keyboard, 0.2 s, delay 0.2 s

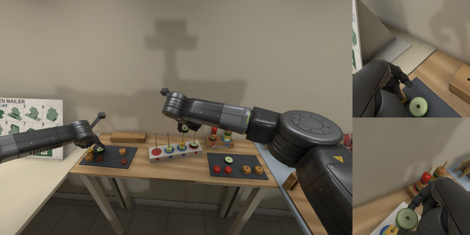R 42 371 490, -18 94 29, 84 0 54, 21, tips 16 21 125, 15 69 126, 6 45 64, -10 42 58, -21 41 53. L -406 488 508, 16 94 30, 88 0 -47, 37, tips 15 -11 124, 15 -82 125, 6 -43 74, -10 -40 66, -22 -39 60. Base. Camera 546, 0 54 84, 100 0 0

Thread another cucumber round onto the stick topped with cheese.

R> f5 w1 x15
